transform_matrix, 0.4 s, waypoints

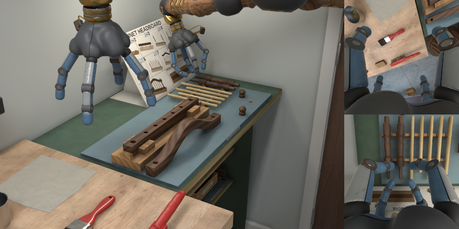R 675 -513 88, -40 15 -91, 85 44 -30, 61, tips 0 -40 179, 40 0 179, 0 41 179, -41 0 179. L 746 381 350, 0 0 -100, 0 -100 0, 195, tips 0 110 179, 110 0 179, 0 -110 179, -110 0 179. Base. Camera 400 1294 777, 18 -88 -44, -98 -20 -1
right matrix: -0.357 0.845 -0.397 0.675 0.883 0.444 0.150 -0.513 0.303 -0.298 -0.905 0.088; gripper: 0.061; thumb: 0.000 -0.040 0.179; index: 0.040 0.000 0.179; middle: 0.000 0.041 0.179; ring: -0.041 0.000 0.179
left matrix: 1.000 0.000 -0.001 0.746 0.000 -1.000 -0.001 0.381 -0.001 0.001 -1.000 0.350; gripper: 0.195; thumb: 0.000 0.110 0.179; index: 0.110 0.000 0.179; middle: 0.000 -0.110 0.179; ring: -0.110 0.000 0.179
base: 0.000 0.000 0.000

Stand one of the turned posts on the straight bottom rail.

right matrix: -0.357 0.845 -0.398 0.675 0.885 0.443 0.147 -0.516 0.300 -0.299 -0.906 0.079; index: 0.041 0.000 0.179; middle: -0.001 0.040 0.179; ring: -0.040 0.000 0.179
left matrix: 1.000 0.000 -0.003 0.746 0.000 -1.000 0.000 0.381 -0.003 0.000 -1.000 0.350
